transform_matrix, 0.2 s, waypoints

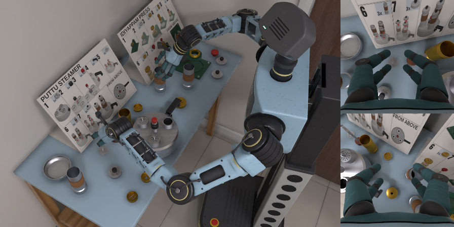R 510 -204 961, 54 16 -83, 28 -96 0, 65, tips 19 -41 131, 19 41 131, -19 41 131, -19 -41 131. L 657 130 879, 54 -30 -78, -47 -88 1, 27, tips 19 22 131, 19 -21 131, -19 -21 131, -19 21 131. Base. Camera 187 820 2022, 16 -59 -79, -96 -26 0
right matrix: 0.793 0.282 0.541 0.510 0.231 -0.959 0.162 -0.204 0.564 -0.003 -0.826 0.961; gripper: 0.065; thumb: 0.019 -0.041 0.131; index: 0.019 0.041 0.131; middle: -0.019 0.041 0.131; ring: -0.019 -0.041 0.131
left matrix: 0.694 -0.473 0.543 0.657 -0.366 -0.881 -0.299 0.130 0.620 0.009 -0.785 0.879; gripper: 0.027; thumb: 0.019 0.022 0.131; index: 0.019 -0.021 0.131; middle: -0.019 -0.021 0.131; ring: -0.019 0.021 0.131
base: 0.000 0.000 0.000

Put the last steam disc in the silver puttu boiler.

right matrix: 0.792 0.282 0.541 0.510 0.231 -0.959 0.162 -0.204 0.564 -0.004 -0.825 0.961
left matrix: 0.720 -0.374 0.585 0.680 -0.292 -0.927 -0.233 0.136 0.629 -0.003 -0.777 0.835
